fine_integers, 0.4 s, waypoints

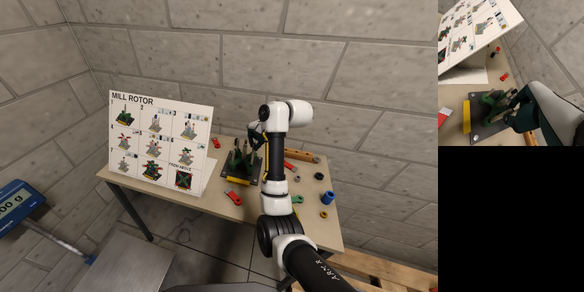R 572 -158 184, 3 1 -100, 88 48 3, 1, tips 16 34 124, 16 57 126, 7 44 65, -10 42 57, -22 41 53. Base. Camera 90 -6 622, 74 -3 -67, -4 -100 0
57165,-15761,18379,15966,26872,371,106,1570,3449,12446,1584,5661,12622,668,4450,6472,-1042,4187,5744,-2181,4108,5255,0,0,0

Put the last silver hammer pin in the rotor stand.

57222,-15789,17390,15914,26782,623,0,1625,4361,12161,1791,4782,12286,664,4459,6503,-1011,4171,5752,-2119,4025,5320,1,2,1
